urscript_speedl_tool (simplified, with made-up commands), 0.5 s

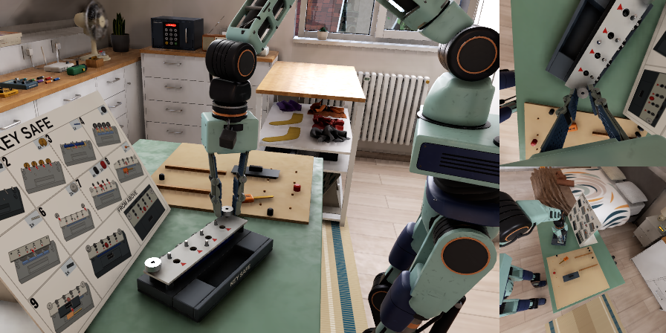R -27 398 727, 0 100 0, -96 0 -28, 25. Base. Camera 476, 2 40 92, 100 -5 0

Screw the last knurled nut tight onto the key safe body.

speedl(in_tool([0.000, 0.001, -0.002, 0.01, 0.00, 2.02]), a=5)
rq_move(228)
set_base([0.000, 0.000, 0.000])
